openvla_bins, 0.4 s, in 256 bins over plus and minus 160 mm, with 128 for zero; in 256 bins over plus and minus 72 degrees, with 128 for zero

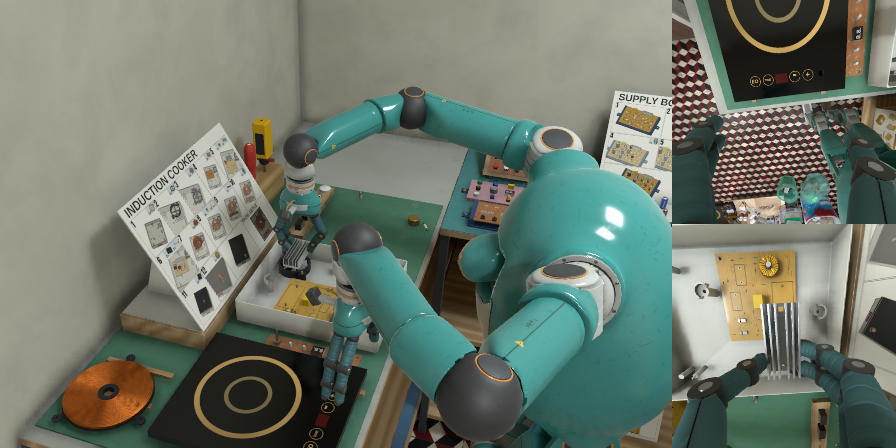R -80 45 1457, -3 83 55, -95 -20 24, 30, tips 0 -24 145, 12 23 147, -12 22 146. L 30 227 1066, 0 83 56, 48 -49 73, 126, tips 0 75 145, 12 -74 147, -12 -74 147. Base. Camera 976, 1 -83 -55

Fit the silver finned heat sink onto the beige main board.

117 168 131 128 128 129 30 128 128 128 128 128 128 128 128 128 128 128 128 128 128 128 255 128 128 128 128 128 128 128 128 128 128 128 128
